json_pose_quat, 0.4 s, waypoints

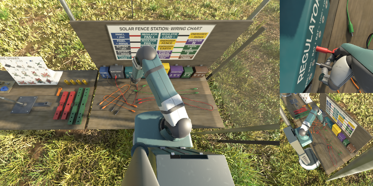R 578 274 65, 56 67 -48, -6 -54 -84, 1, tips 18 35 106, 19 56 108, 7 45 62. Base. Head 0 64. Camera 2 173 899, 44 0 -90, 0 -100 0
{"arm": {"position": [0.578, 0.274, 0.065], "rotation": [0.447, -0.844, 0.167, -0.244], "gripper": 0.001, "thumb": [0.018, 0.035, 0.106], "index": [0.019, 0.056, 0.108], "middle": [0.007, 0.045, 0.062]}, "base": [0.000, 0.000, 0.000], "head": [0.001, 1.116]}

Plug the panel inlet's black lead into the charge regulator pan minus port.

{"arm": {"position": [0.580, 0.276, 0.063], "rotation": [0.433, -0.856, 0.170, -0.226], "gripper": 0.000, "thumb": [0.021, 0.058, 0.091], "index": [0.024, 0.033, 0.091]}}
